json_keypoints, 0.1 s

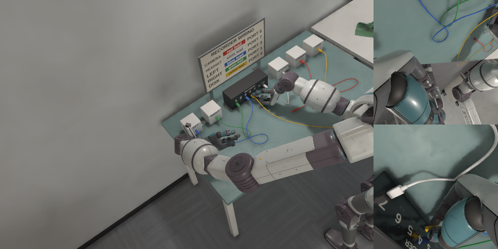R 762 105 49, 82 51 -26, -31 1 -95, 0, tips 23 46 153, 24 71 155, 9 56 79. L 537 425 215, -49 -77 41, 18 37 91, 11, tips 21 -36 153, 23 -80 155, 9 -54 93. Base. Camera -248 924 1560, 58 -21 -79, -55 -81 -19
{"right": {"points": [663.3, 44.0, 80.3, 764.8, 105.1, 58.8, 758.6, 105.3, 39.8], "thumb": [22.6, 46.0, 153.0], "index": [24.2, 71.0, 155.2], "middle": [8.9, 55.7, 79.4]}, "left": {"points": [596.2, 517.6, 165.7, 540.3, 431.1, 229.3, 534.6, 419.6, 201.0], "thumb": [21.0, -35.6, 153.5], "index": [23.3, -80.0, 155.1], "middle": [8.8, -54.1, 92.7]}, "base": [0.0, 0.0, 0.000]}

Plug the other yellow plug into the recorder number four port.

{"right": {"points": [663.3, 43.9, 80.4, 764.8, 105.1, 58.9, 758.6, 105.3, 39.9], "thumb": [21.7, 52.0, 151.1], "index": [25.3, 63.7, 153.1], "middle": [8.9, 55.7, 79.6]}, "left": {"points": [595.9, 517.4, 165.8, 540.0, 430.9, 229.3, 534.4, 419.5, 201.2], "thumb": [21.3, -36.1, 153.4], "middle": [8.8, -54.0, 92.4]}, "base": [0.0, 0.1, 0.000]}
